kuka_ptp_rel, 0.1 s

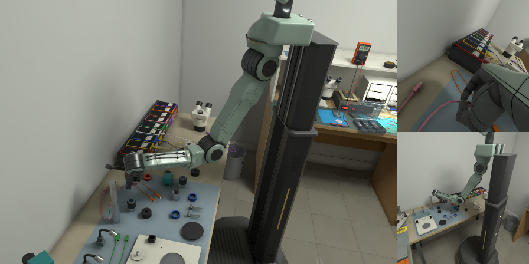R joints -22 22 78 -38 -109 116, 610 66 814, 18 -3 -98, -18 -98 -1, 0, tips 22 47 129, 25 64 131, 8 53 81, -13 50 72. Torso joints 665. Base. Camera 456 1127 1745, -11 -85 -52, -99 9 6

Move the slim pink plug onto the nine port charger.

PTP_REL {A1 -0.01, A2 0.07, A3 -2.84, A4 0.55, A5 2.20, A6 2.15}
GRIP(0.4)
